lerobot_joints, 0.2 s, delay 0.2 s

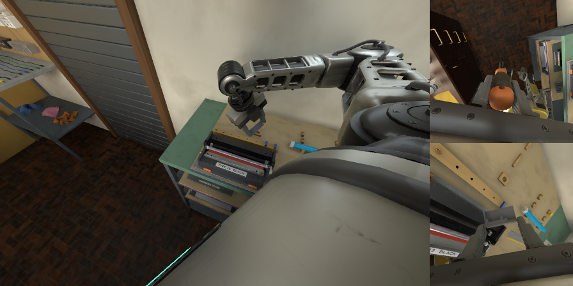R joints 73 72 -83 126 -106 115 -122, 296 -374 152, -21 -46 -86, -3 -88 47, 57. L joints 122 61 -87 116 -62 110 -120, 336 249 371, 0 0 -100, 0 -100 0, 33. Torso joints 474. Base. Head -38 51. Camera 100 -46 501, 50 -38 -78, -61 -79 0
{"right_j1.pos": 73.0, "right_j2.pos": 72.2, "right_j3.pos": -83.1, "right_j4.pos": 126.3, "right_j5.pos": -105.7, "right_j6.pos": 115.2, "right_j7.pos": -122.1, "right_grip.pos": 52, "left_j1.pos": 121.6, "left_j2.pos": 60.8, "left_j3.pos": -87.4, "left_j4.pos": 115.6, "left_j5.pos": -61.8, "left_j6.pos": 109.9, "left_j7.pos": -119.5, "left_grip.pos": 30, "t1.pos": 473.8, "forward.pos": 0.0, "left.pos": 0.0, "turn_left.pos": 0.0, "pan.pos": -37.6, "tilt.pos": 51.2}

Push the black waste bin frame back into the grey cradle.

{"right_j1.pos": 92.7, "right_j2.pos": 65.6, "right_j3.pos": -110.5, "right_j4.pos": 120.3, "right_j5.pos": -84.4, "right_j6.pos": 115.3, "right_j7.pos": -139.6, "right_grip.pos": 43, "left_j1.pos": 121.6, "left_j2.pos": 60.9, "left_j3.pos": -87.6, "left_j4.pos": 115.8, "left_j5.pos": -61.8, "left_j6.pos": 109.7, "left_j7.pos": -119.6, "left_grip.pos": 0, "t1.pos": 475.0, "forward.pos": 0.0, "left.pos": 0.0, "turn_left.pos": 0.0, "pan.pos": -37.5, "tilt.pos": 51.2}
